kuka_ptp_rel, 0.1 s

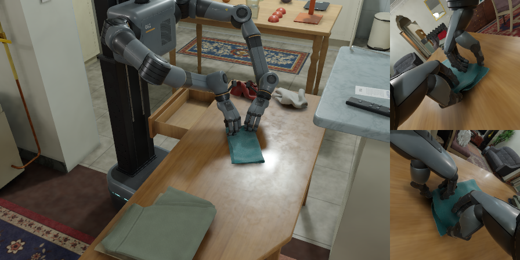R joints 76 37 -104 108 44 -74 128, 513 -18 746, -12 9 -99, 90 -41 -14, 36, tips 17 20 123, 26 73 124, 6 73 125, -15 73 121. L joints 76 44 -118 72 9 34 69, 575 40 741, -7 -22 -97, -19 96 -21, 20, tips 17 -29 123, 25 -65 124, 6 -66 124, -14 -61 121. Torso joints 598. Base. Camera 1140 -1202 1657, -47 68 -57, 83 56 -1

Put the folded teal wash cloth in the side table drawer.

R: PTP_REL {A1 -0.07, A2 -0.34, A3 0.17, A4 -0.22, A5 0.42, A6 -0.37, A7 0.28}
R: GRIP(42.2)
R: SET_thumb({thumb_x 0.0, thumb_y -1.6, thumb_z 0.0})
R: SET_index({index_x 0.0, index_y 1.7, index_z -0.4})
R: SET_middle({middle_x 0.0, middle_y 1.7, middle_z 0.0})
R: SET_ring({ring_x 0.0, ring_y 1.2, ring_z 0.0})
L: PTP_REL {A1 -0.45, A2 -0.05, A3 0.45, A4 -0.22, A5 0.18, A6 0.18, A7 -0.44}
L: GRIP(24.9)
L: SET_thumb({thumb_x 0.0, thumb_y 1.6, thumb_z -0.1})
L: SET_index({index_x -0.1, index_y -2.2, index_z 0.0})
L: SET_middle({middle_x 0.0, middle_y -1.4, middle_z 0.0})
L: SET_ring({ring_x -0.4, ring_y -3.4, ring_z 0.0})
